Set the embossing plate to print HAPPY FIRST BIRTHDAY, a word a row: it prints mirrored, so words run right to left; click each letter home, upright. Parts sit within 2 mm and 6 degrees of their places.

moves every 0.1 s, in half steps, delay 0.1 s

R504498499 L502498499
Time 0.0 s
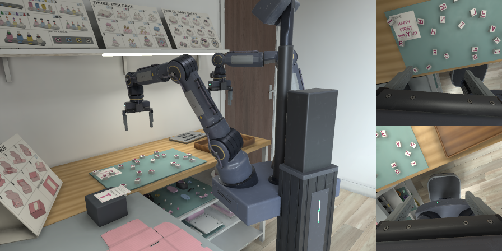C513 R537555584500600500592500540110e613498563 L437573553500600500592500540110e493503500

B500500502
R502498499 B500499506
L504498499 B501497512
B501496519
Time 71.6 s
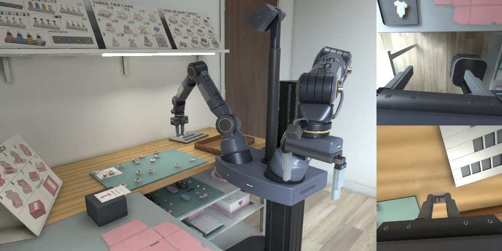C513 R482615666500600500585500552025e510509611 L566573390500600500444500583110e608503455

R525500557501540502500
R527500556500540500500
R524500556500538500500
R524498556500538500500
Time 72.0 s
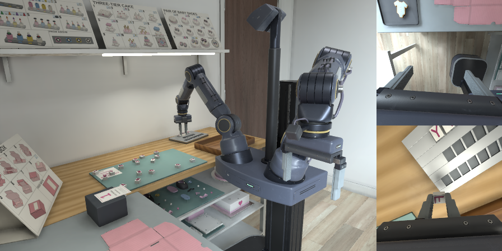C513 R487616678500600500597500526025e506514616 L566573390500600500444500583110e608503455

R525498557500538500500
R525500555500538500500
R525500555501538502500
R527498556501540502500
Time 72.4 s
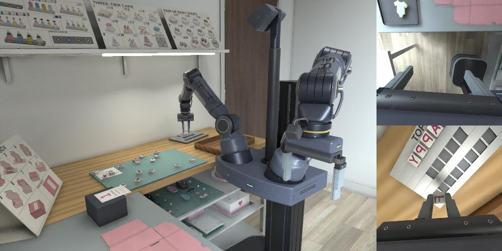C513 R491616688500600499600500502025e504519620 L566573391500600500444500583110e608503455

R525498557500540500500
R525500557500540500500
R525504557502540499500
R525508555503538500500
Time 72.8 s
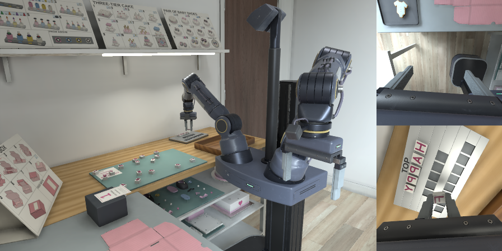C513 R497616702500600500595500469025e502528629 L566573391500600500444500583110e608503455

R524512553500538500500
R524516553500538500500
R523520552501538502500
R520520546501532502500
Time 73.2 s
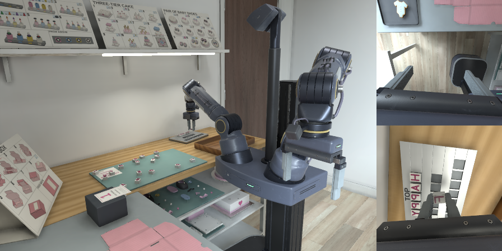C513 R501619713500600500583500444025e503538638 L566573391500600500444500583110e608503455

R517516535501524502500
R510510521500514500500
R505502506500506500500
hold
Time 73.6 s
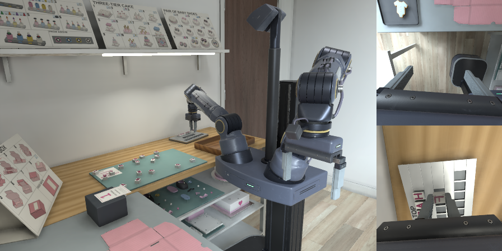C513 R504622718500600500576500435025e505543642 L567573391500600500444500583110e608503455

R502498499
R502500499
R503508500
R503516500
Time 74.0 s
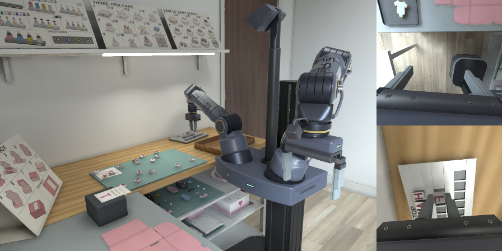C513 R504622718500600500576500435025e505543643 L567573391500600500444500583110e608503455

R503518500
R503516500
R503514500
R502514499
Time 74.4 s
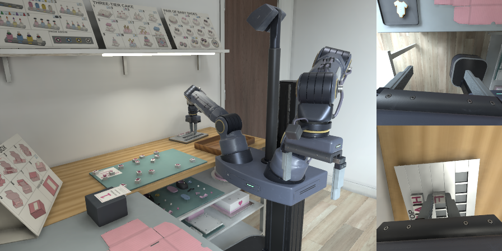C513 R504626718500600500576500435025e505545643 L567573391500600500444500583110e608503455

hold
hold
R501504502
R501502502
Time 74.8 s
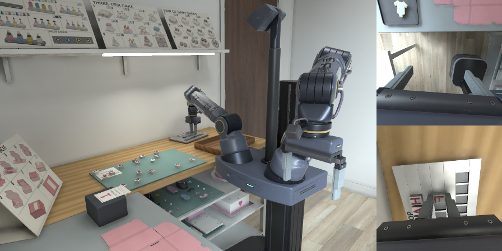C513 R504627718500600500576500435025e504545643 L567573390500600500444500583110e608503455

hold
R501510502
R501516502
R501520502
R501524502
hold
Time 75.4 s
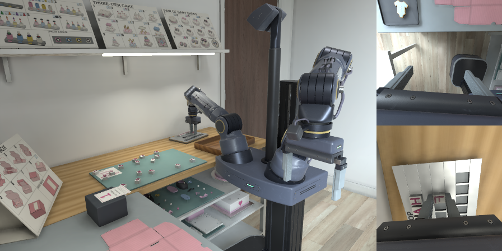C513 R504628718500600500576500435025e505546644 L567573390500600500444500583110e608503455

R501520502
R501510502
R501498502
R501494502
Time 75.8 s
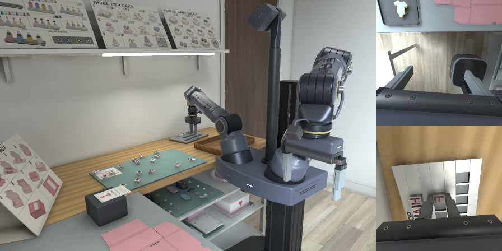C513 R504628718500600500576500435025e505546644 L567573390500600500444500583110e608503455

hold
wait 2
R501494502500500500511
hold
hold
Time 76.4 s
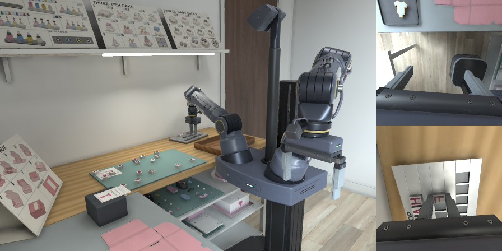C513 R504628718500600499576499435025e505546644 L566572391500600500444500583110e608503456

hold
hold
hold
R502488499
R502468499
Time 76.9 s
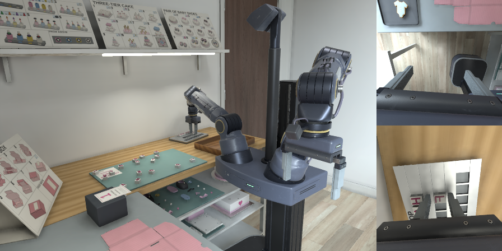C513 R504627718500600499576500435036e505545644 L567573391500600500444500583110e608503455

R500450482500496500500
R498442452501490502500
R494452419500482500500
R493474399500474500500
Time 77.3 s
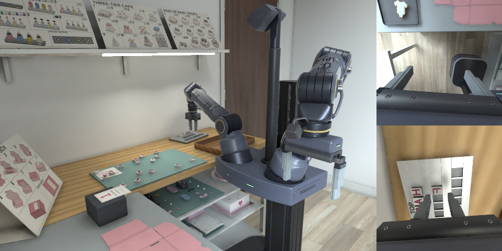C513 R503619714500600500578500437036e504538639 L567572391500600500444500583110e608503456

R492494391500470500500
R493500386500470500500
R491500387499470498500
R491498387499470498500
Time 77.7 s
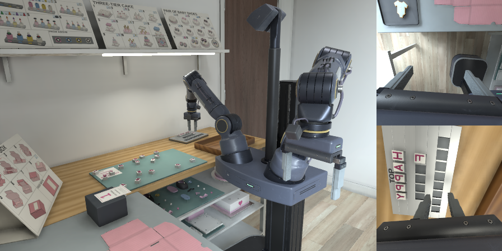C513 R502616692500600501589501454036e505520623 L566573391500600500444500583110e608503456

R492498389499470498500
R494498387500468500500
R492500391500470500500
R491500390497470500500
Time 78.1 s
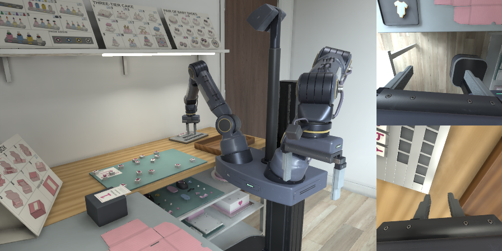C513 R500615668500600501597500475036e514507609 L567573390500600500444500583110e608503456

R492500391497470500500
R494498390499470498500
R492498389500470500500
R491498390500470500500
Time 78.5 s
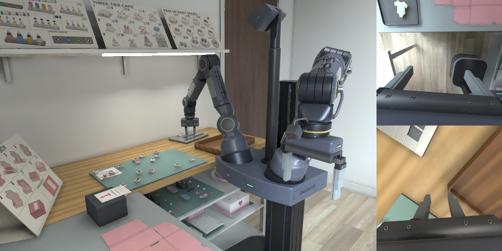C513 R497615642500600500600500499036e533498602 L567573390500600500444500583110e608503456

R491500390497470500500
R491500387497470500500
R492500391500470500500
R491498390500470500500
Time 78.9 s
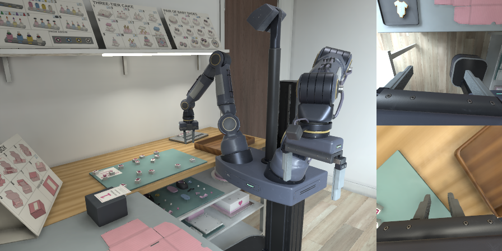C513 R496616622500600500598500518036e542497602 L567573390500600500444500583110e608503455

R491500390497470500500
R492500391497470500500
R492500389500468500500
R492500389500470500500
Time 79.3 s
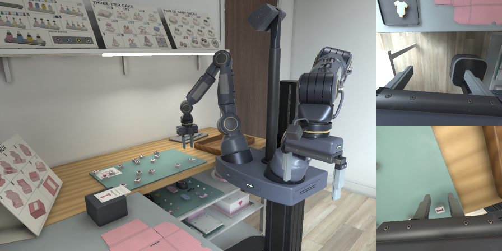C513 R493615596500600501591500542036e543497604 L567573390500600500444500583110e608503455

R494500403497474500500
R496500424497478500500
R497500453497484500500
hold
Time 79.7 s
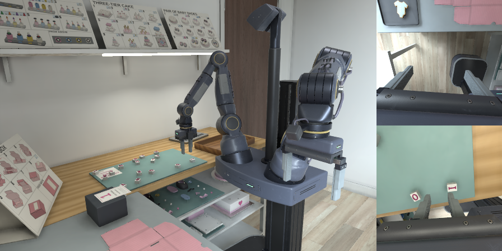C513 R492615577500600501581499558036e536498604 L567573390500600500444500583110e608503456

hold
hold
hold
B496499501
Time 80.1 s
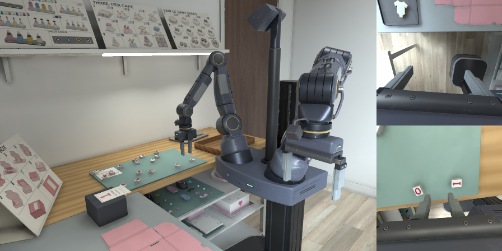C513 R492616576500600500580500560036e535498604 L567573390500600500444500583110e608503455

B484497503
R503498503 B472495505
B468495506
B476496505
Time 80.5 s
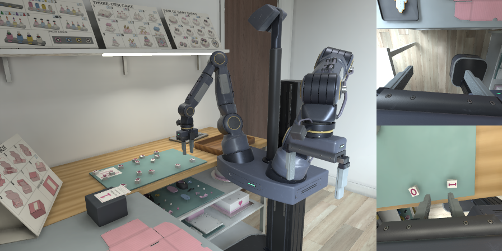C513 R497615581500600500580500560036e542498610 L574573396500600500443500582110e617503463

hold
hold
hold
hold
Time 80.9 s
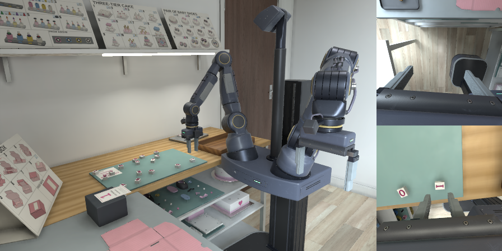C513 R500616583500600500579500561036e543498611 L577573398500600500442500582110e618503464

hold
hold
hold
R501500502500502500500
